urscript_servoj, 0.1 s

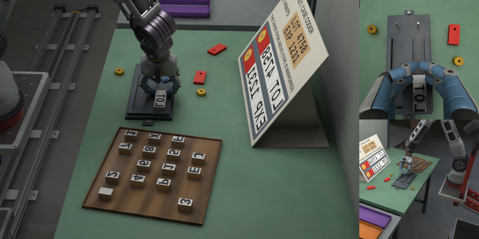R joints -1 25 125 44 37 -37, 738 112 45, 1 42 -91, 100 0 1, 0, tips 18 -9 143, 18 7 142, -18 20 147, -18 -21 146. Torso joints 355. Camera 857 -1201 927, -4 80 -60, 100 5 -1
servoj([-0.0167, 0.4410, 2.1889, 0.7679, 0.6471, -0.6400])
rq_move(255)
set_thumb([0.018, -0.009, 0.143])
set_index([0.018, 0.007, 0.142])
set_middle([-0.018, 0.020, 0.147])
set_ring([-0.018, -0.021, 0.146])
set_torso([0.355])

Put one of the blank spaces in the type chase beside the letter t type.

servoj([-0.0165, 0.4411, 2.1885, 0.7670, 0.6473, -0.6389])
rq_move(227)
set_thumb([0.018, -0.019, 0.146])
set_index([0.018, 0.018, 0.145])
set_middle([-0.018, 0.017, 0.146])
set_ring([-0.018, -0.018, 0.145])
